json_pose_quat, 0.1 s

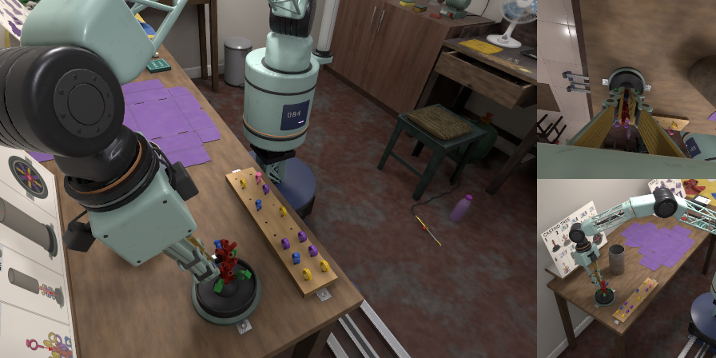R 745 -614 117, 1 34 -94, -100 0 0, 10. Base. Camera 1030 -699 579, -61 41 -67, 49 87 8
{"arm": {"position": [0.745, -0.614, 0.117], "rotation": [0.124, -0.695, 0.698, 0.120], "gripper": 0.010}, "base": [0.000, 0.000, 0.000]}

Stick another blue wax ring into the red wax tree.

{"arm": {"position": [0.746, -0.612, 0.116], "rotation": [0.124, -0.695, 0.698, 0.121], "gripper": 0.027}}
